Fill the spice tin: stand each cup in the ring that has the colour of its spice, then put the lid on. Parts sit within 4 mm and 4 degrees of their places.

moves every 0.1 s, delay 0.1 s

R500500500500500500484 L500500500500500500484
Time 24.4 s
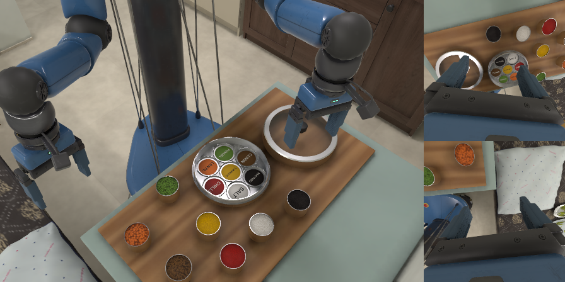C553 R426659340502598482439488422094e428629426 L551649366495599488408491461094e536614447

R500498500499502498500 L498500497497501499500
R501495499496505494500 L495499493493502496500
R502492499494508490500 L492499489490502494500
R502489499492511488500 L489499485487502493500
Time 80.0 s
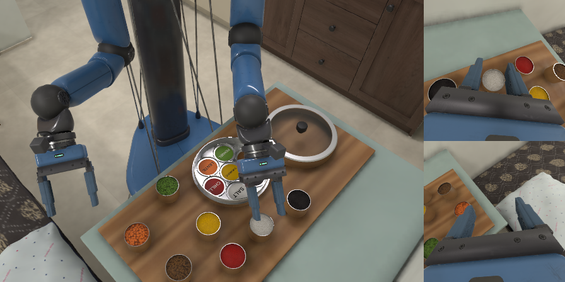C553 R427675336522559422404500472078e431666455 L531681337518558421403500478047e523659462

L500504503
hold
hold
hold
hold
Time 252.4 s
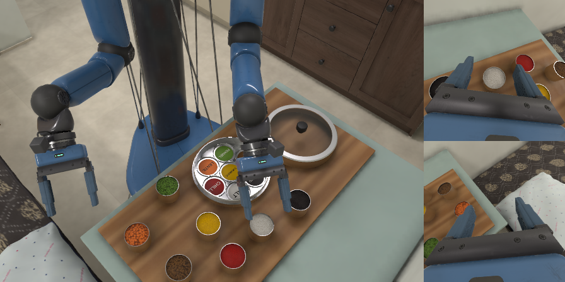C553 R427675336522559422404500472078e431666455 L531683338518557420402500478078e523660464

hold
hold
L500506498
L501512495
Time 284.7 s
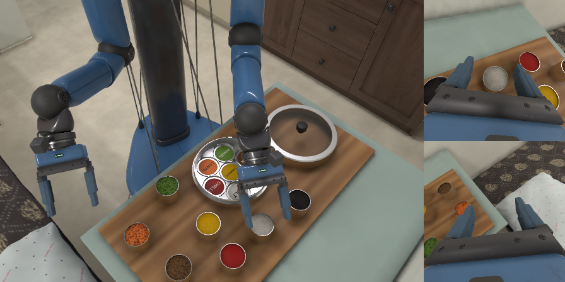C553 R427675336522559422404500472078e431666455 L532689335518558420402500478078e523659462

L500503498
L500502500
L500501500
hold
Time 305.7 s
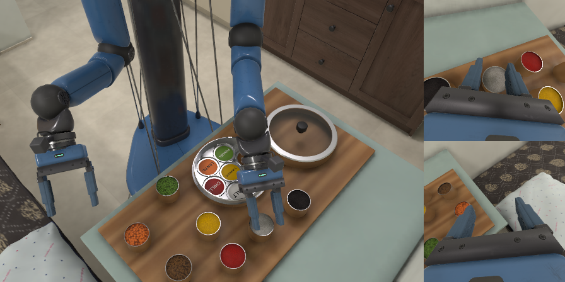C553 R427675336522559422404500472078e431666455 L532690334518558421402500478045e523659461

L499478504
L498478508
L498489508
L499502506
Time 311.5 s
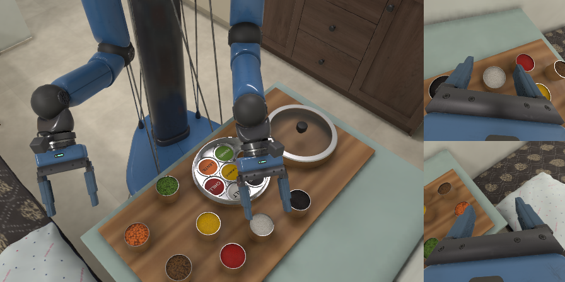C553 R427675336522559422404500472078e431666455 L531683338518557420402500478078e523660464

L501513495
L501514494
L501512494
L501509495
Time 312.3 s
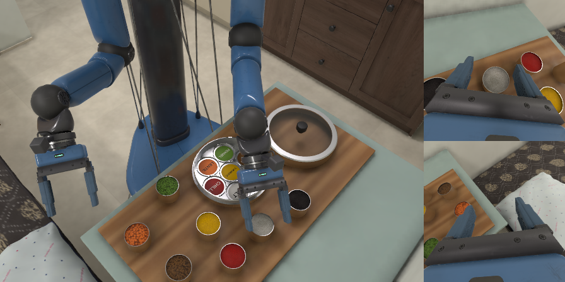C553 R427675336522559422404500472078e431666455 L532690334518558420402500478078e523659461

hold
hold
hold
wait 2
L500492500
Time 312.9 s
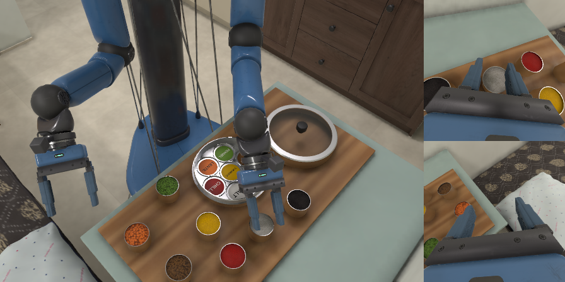C553 R427675336522559422404500472078e431666455 L532691334518558420402500478045e523659461

L499484501500500500533
L499478504
L498478508
L499489508
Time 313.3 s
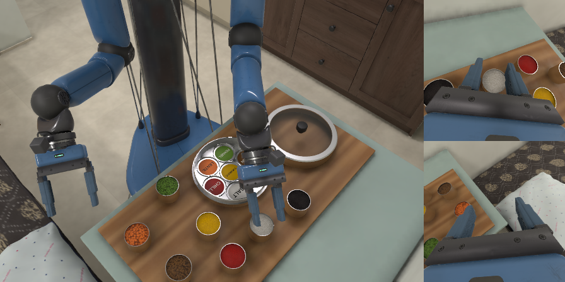C553 R427675336522559422404500472078e431666455 L532685335518558420402500478045e523659462

L499501506
L500504503
L500502501
hold
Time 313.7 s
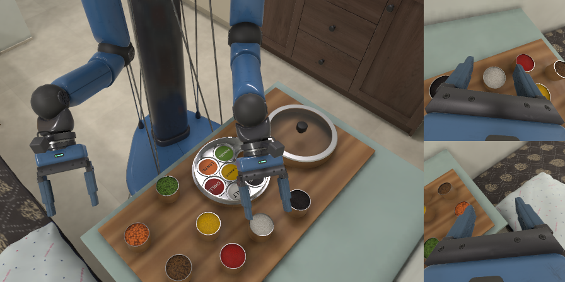C553 R427675336522559422404500472078e431666455 L531683338518558420402500478078e523660464

hold
hold
hold
L500506497
L501513495
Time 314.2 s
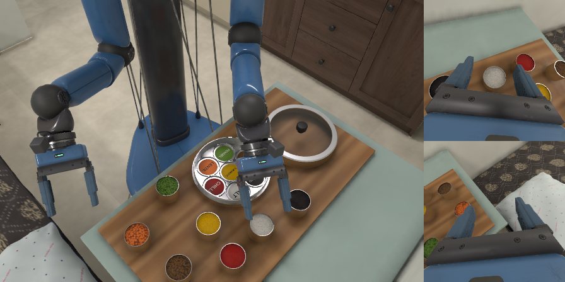C553 R427675336522559422404500472078e431666455 L531683338518557420402500478078e523660464

L501514494
L501512494
L501509496
L500506498500500500467
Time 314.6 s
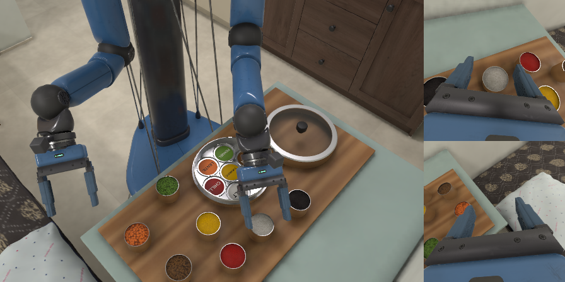C553 R427675336522559422404500472078e431666455 L532689335518558420402500478078e523659462

L500503499
L500502499
hold
hold
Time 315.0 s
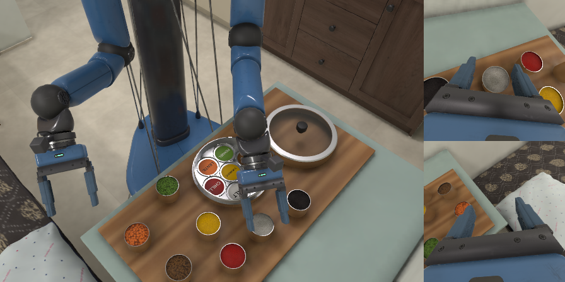C553 R427675336522559422404500472078e431666455 L532691334518558420402500478063e523659461

hold
hold
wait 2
L500492500
L500484501500500500533
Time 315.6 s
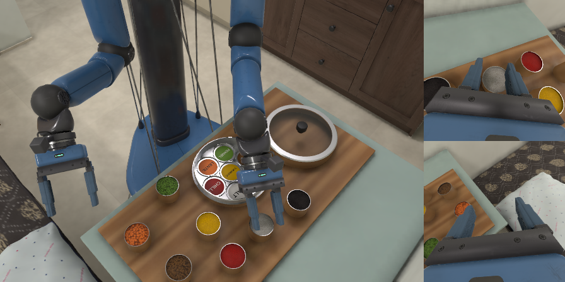C553 R427675336522559422404500472078e431666455 L532690334518558420402500478045e523659461

L499478504
L498478508
L498489508
L499501506
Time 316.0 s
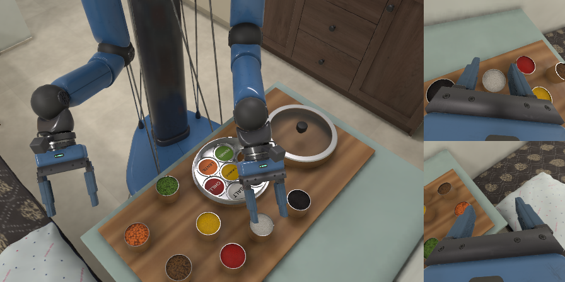C553 R427675336522559422404500472078e431666455 L531682336518558420402500478063e523659462

L500504503
hold
hold
hold
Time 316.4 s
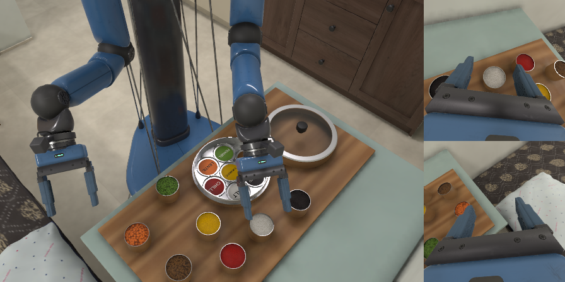C553 R427675336522559422404500472078e431666455 L531683338518558420402500478078e523660464

L501507498
L501513495
L501514494
L501512494
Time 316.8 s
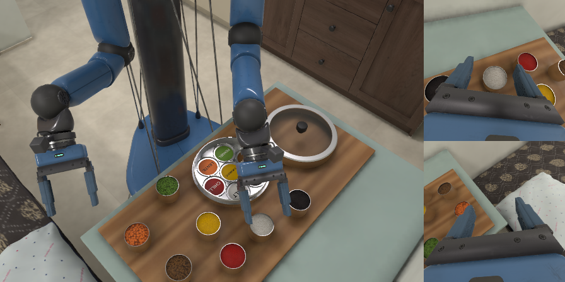C553 R427675336522559422404500472078e431666455 L531686336518558420402500478078e523659463

L501509495
L501506497500500500467
L500503499
L500502500
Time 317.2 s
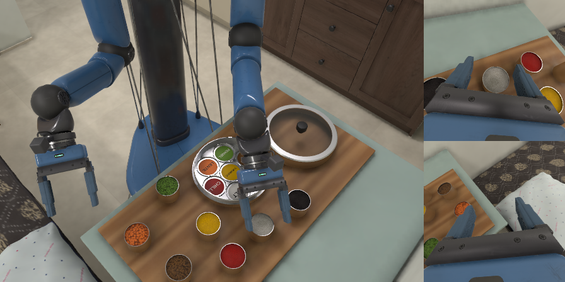C553 R427675336522559422404500472078e431666455 L532690335518558420402500478078e523659461

hold
hold
hold
hold
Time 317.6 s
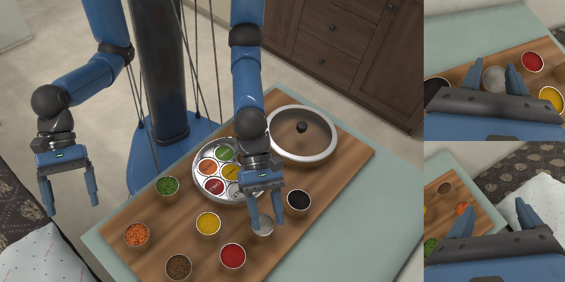C553 R427675336522559422404500472078e431666455 L532691334518558420402500478045e523659461

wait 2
L500492500
L500484501500500500533
L499478504
L498478507
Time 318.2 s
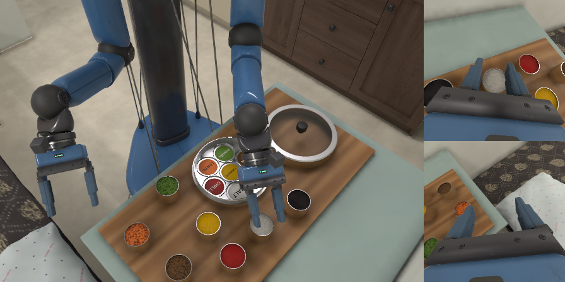C553 R427675336522559422404500472078e431666455 L532686335518558420403500478045e523659461

L498489508
L499502507
hold
hold
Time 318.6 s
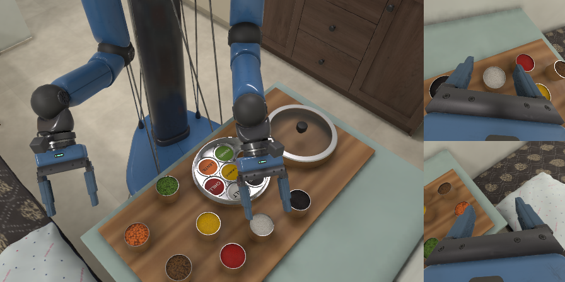C553 R427675336522559422404500472078e431666455 L531683338518558420402500478078e523660464

hold
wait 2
L500506498
L501513495
L501515494
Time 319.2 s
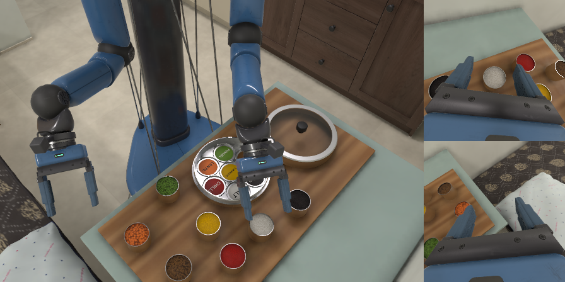C553 R427675336522559422404500472078e431666455 L531684337518558420402500478078e523660463

L501512494
L501509496
L501506497500500501467
L500503499
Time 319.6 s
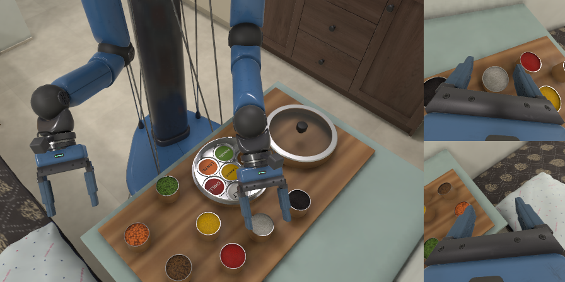C553 R427675336522559422404500472078e431666455 L532689335518558420402501478078e523659462

L500502500500500500500
hold
hold
hold
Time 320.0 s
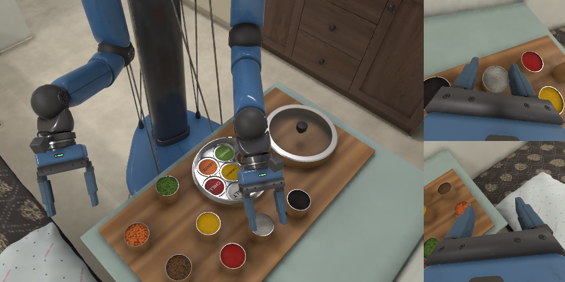C553 R427675336522559422404500472078e431666455 L532691335518558420403500478053e523659461

hold
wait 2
L500492500
L500484501500500500533
L499478504
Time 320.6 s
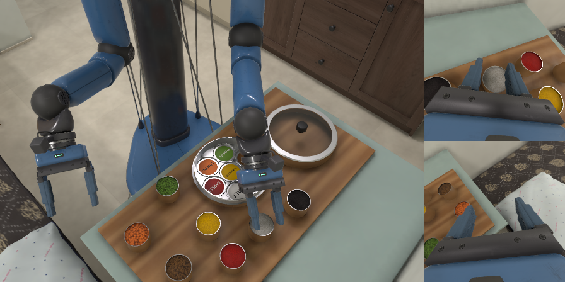C553 R427675336522559422404500472078e431666455 L532689335518558420402500478045e523659461

L498478507
L498489508
L499501506
L500504503
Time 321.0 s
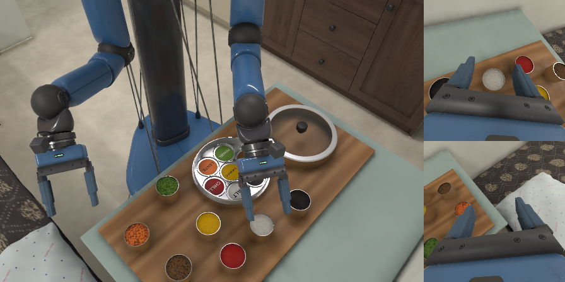C553 R427675336522559422404500472078e431666455 L531682337518558420402500478078e523659463

L500502501
hold
hold
L501506498
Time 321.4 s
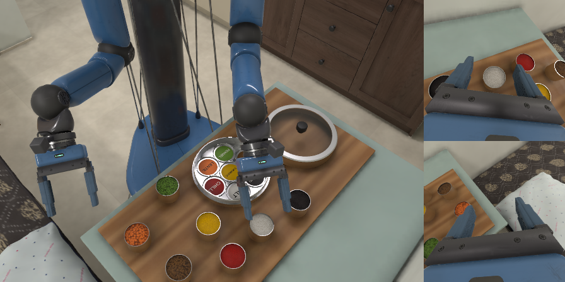C553 R427675336522559422404500472078e431666455 L531683338518558420402500478078e523660464

L501512495
L501514493
L501513494
L501509496
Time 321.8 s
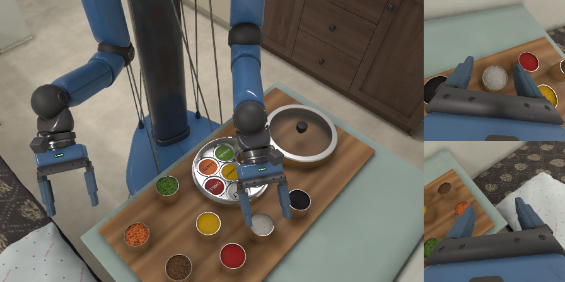C553 R427675336522559422404500472078e431666455 L531688336518558420402500478078e523659462

L501506497500500500467
hold
L500502500
hold
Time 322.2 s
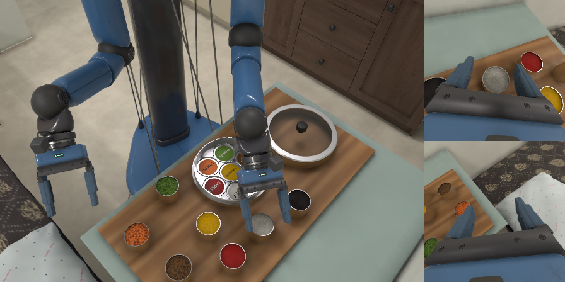C553 R427675336522559422404500472078e431666455 L532690335518558420403500478078e523659461

hold
hold
hold
hold
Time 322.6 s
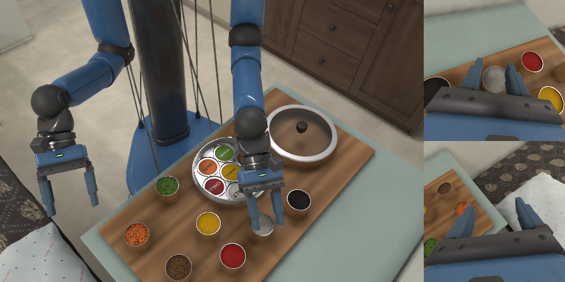C553 R427675336522559422404500472078e431666455 L532691335518558420403500478045e523659461

hold
L500492500
L500484501500500500533
L499478504
L498478507
